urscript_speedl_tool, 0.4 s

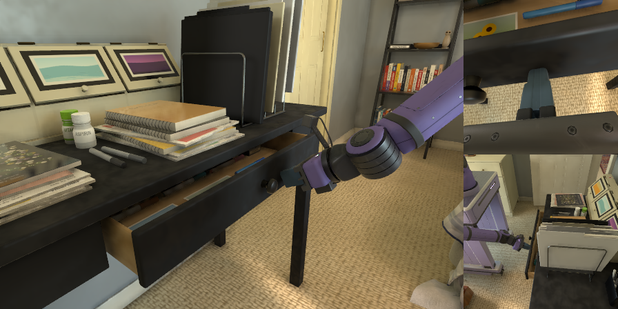R 124 276 587, -68 50 53, 62 0 79, 0. Camera 299, -1 35 94, 100 2 0

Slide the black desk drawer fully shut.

speedl(in_tool([0.068, 0.002, 0.115, -0.01, 0.00, 0.00]), a=5)
rq_move(255)
